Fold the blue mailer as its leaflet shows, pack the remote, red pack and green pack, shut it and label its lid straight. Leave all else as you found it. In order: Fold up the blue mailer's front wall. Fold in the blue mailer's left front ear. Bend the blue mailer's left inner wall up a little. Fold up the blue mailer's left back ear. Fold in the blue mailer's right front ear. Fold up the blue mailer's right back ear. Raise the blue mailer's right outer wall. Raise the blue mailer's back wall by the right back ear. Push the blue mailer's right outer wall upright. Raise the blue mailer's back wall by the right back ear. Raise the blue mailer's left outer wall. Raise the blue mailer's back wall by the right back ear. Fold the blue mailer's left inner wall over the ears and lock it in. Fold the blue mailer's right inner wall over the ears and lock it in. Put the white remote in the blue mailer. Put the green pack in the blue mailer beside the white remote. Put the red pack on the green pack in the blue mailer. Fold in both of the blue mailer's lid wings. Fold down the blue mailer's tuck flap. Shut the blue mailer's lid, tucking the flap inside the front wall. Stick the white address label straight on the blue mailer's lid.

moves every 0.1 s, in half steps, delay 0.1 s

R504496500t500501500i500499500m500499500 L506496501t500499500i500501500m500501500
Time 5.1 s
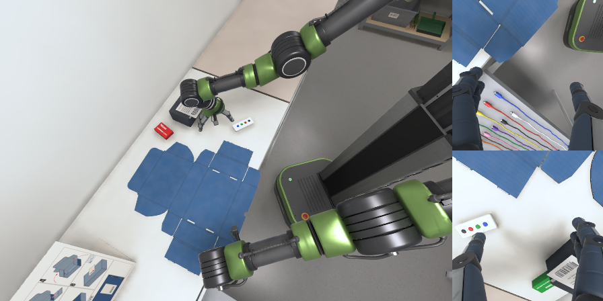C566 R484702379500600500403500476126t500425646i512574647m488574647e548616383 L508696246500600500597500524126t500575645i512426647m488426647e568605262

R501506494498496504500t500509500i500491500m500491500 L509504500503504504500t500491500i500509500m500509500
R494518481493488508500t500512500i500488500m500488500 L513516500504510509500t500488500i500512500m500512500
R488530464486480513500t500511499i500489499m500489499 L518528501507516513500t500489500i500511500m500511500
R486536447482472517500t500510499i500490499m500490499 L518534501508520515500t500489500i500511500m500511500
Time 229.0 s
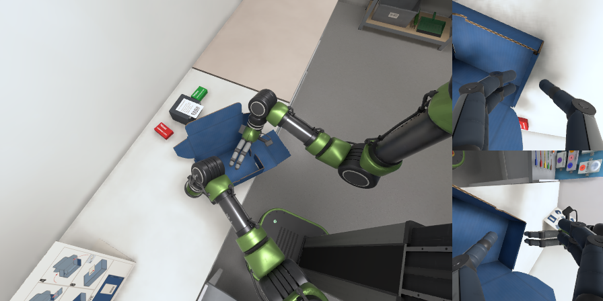C566 R507685325457552427479415452092t500444645i512553647m488553647e595647304 L473700309502595531423521440035t500527646i512475646m488475647e532642229

L499488527485530533500
L499492518489522524500
hold
L501496503
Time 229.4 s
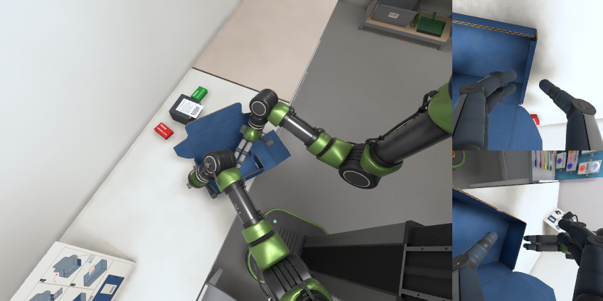C566 R508685325457552426479415452092t500444645i512553647m488553647e596647304 L473699314490597524412503452035t500527646i512475646m488475647e533642232

hold
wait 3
L502498496
R500500496 L503498495
L504498493
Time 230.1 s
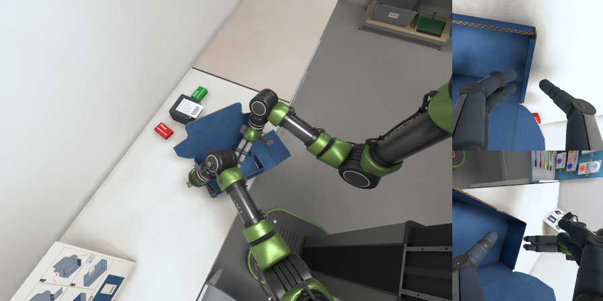C566 R508685325457552426479415452092t500444645i512553647m488553647e596647304 L472699314490597524412502453035t500527646i512475646m488475647e533642232

hold
hold
hold
R513498498 L503510504500506500500t500496500i500503500m500504500
R525498495 L502524508500510500500t500495500i500505500m500506500
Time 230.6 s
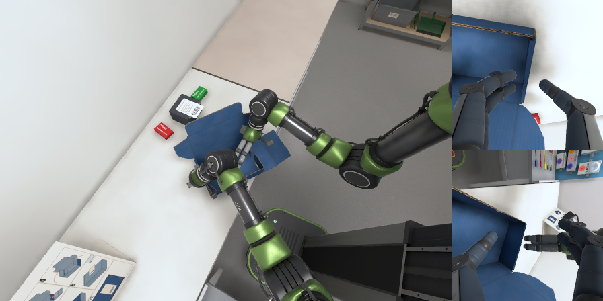C566 R508685324457552426479415452092t500444645i512553647m488553647e596647304 L473699313490597524412502453035t500527646i512475646m488475647e534642231

R534498496 L502546508500510500500t500495500
R538498493 L503564504t500498500i500501500m500501500
R538498493 L503576499t500495498i500503499m500504498
R535498494 L501578498t500498500i500503500m500502500
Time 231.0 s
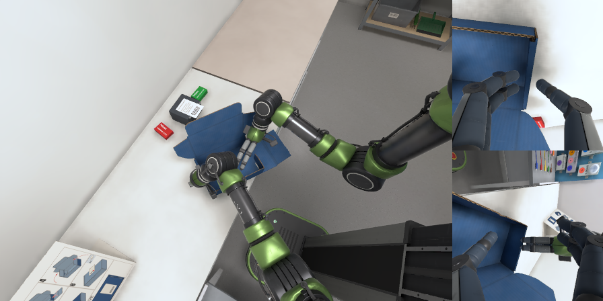C566 R513685324457552426479415452092t500444645i512553647m488553647e599647301 L473706315491597524410502457025t500521645i512479646m488480647e533641233

R526500494 L501558498t500497499i500503499m500504499
Lt500494498i500505499m500506499
Lt500501500i500500501m500499500
Lt500502501i500499501
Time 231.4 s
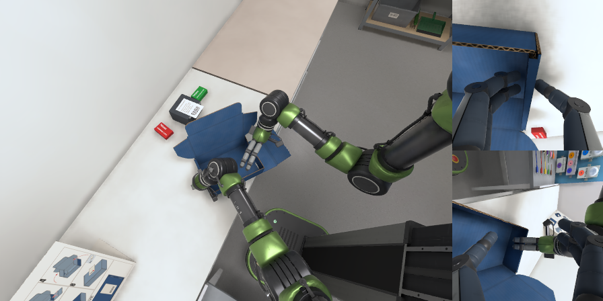C566 R516685323457552426479415452092t500444645i512553647m488553647e601646299 L473715315491597524410503457015t500516644i512483645m488485646e532641234

L502500496
hold
hold
hold
Lt500496500i500505500m500504500
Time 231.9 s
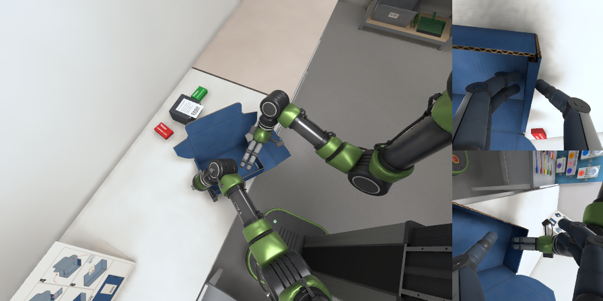C566 R516685323457552426479415452092t500444645i512553647m488553647e601646299 L473715315491597524410502457020t500519645i512482647m488482646e533641234

hold
Lt500496500i500505500m500504500
Lt500496500i500505500m500504500
Lt500496500i500505500m500504500
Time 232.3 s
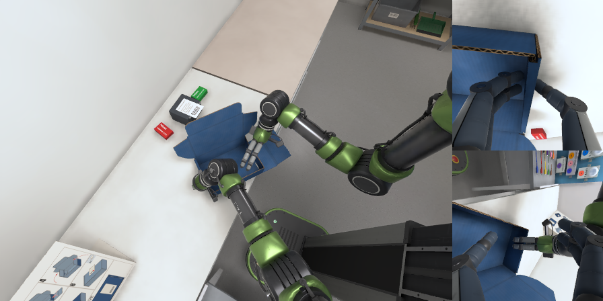C566 R516685323457552426479415452092t500444645i512553647m488553647e601646299 L473715315491597524410502457012t500515645i512486647m488485646e533641234

Lt500496500i500505500m500504500
Lt500501500i500500499m500504500
Lt500499500i500502499m500499500
Lt500491496i500508497m500505498
Lt500482492i500514495m500511495
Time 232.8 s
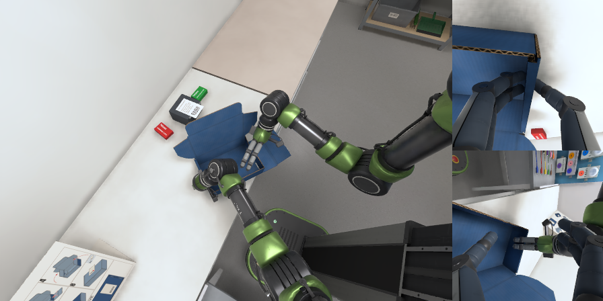C566 R516685323457552426479415452092t500444645i512553647m488553647e601646299 L473715315491597524410502457008t500514646i512489647m488488647e533641234

Lt500478488i500518492m500516492
Lt500480489m500515493
hold
Lt500481490
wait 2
L500498491
L499498481
L498498465500498500500
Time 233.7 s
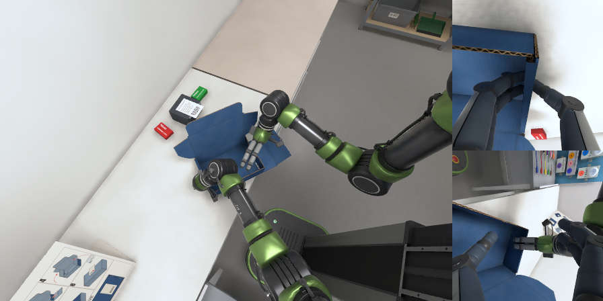C566 R516685323457552426479415452092t500444645i512553647m488553647e601646299 L473715314491597524410503457004t500511644i512490646m488490646e533641233

R503498499 L497498451500494500500
R502500505 L495498434500488500500
R499504515 L496498420500480500500
R496508532 L495498409500472500500
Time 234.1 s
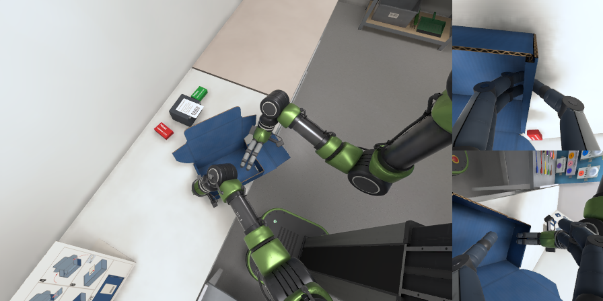C566 R517685324457552426479415452092t500444645i512553647m488553647e601646299 L472715308491597524411503455004t500511644i512490646m488490646e534643229

R494514549 L494500401500466500500
R492518564499502502500 L494500397500460500500
R492520573 L495500395500456500500
R491522584497502501500 L496498398499454502500
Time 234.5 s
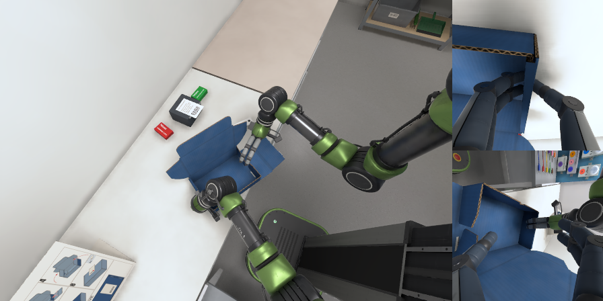C566 R516687330457552426479415452092t500444645i512553647m488553647e597647302 L471715293487597522420503441004t500511644i512490646m488490646e538645220

R491524593 L496498402499452502500
R489526596 L496498411499454502500
R490526595499502502500 L496500423500456500500
R490524586 L498500437500460500500
